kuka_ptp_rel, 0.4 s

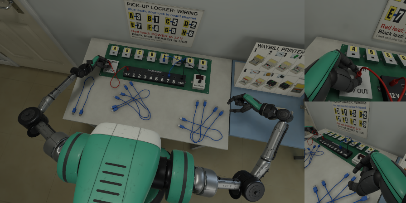R joints -1 73 35 88 121 -89 -11, 420 -435 221, -19 60 -78, 93 35 4, 11, tips 15 28 124, 15 66 125, 7 43 74, -10 40 66, -21 40 59. L joints 72 69 -77 88 98 -20 42, 632 291 60, 22 -71 -67, -95 -31 2, 1, tips 16 -34 124, 19 -55 126, 7 -45 64, -10 -42 57, -22 -42 51. Torso joints 207. Base. Camera 98 -89 1061, 31 6 -95, 17 -98 0

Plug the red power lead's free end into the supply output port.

R: PTP_REL {A1 0.02, A2 0.04, A3 -0.05, A4 0.01, A5 0.02, A6 0.04, A7 0.02}
R: GRIP(11.6)
L: PTP_REL {A1 -0.53, A2 -0.13, A3 0.11, A4 -0.25, A5 0.48, A6 0.45, A7 -0.71}
L: GRIP(0.0)
L: SET_index({index_x 0.3, index_y 1.6, index_z -1.0})
L: SET_middle({middle_x 0.0, middle_y 0.0, middle_z -1.3})
L: SET_ring({ring_x -1.0, ring_y -1.0, ring_z -0.8})
